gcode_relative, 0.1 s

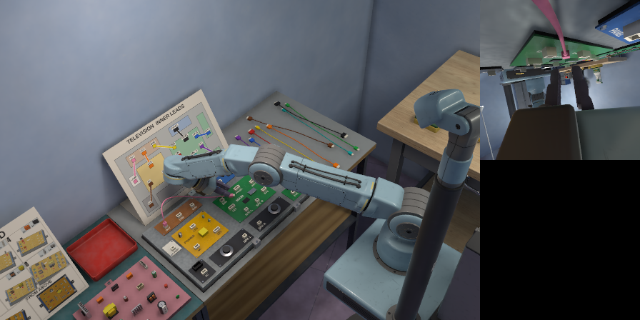R 610 184 65, -50 -55 -67, 74 -67 0, 17. Base. Camera -267 877 1343, 53 -46 -71, -71 -70 -7

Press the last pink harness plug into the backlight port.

G91 G1 X-0.4 Y-1.3 Z-5.5 A-0.2 B0.2 C0.1 S16.7
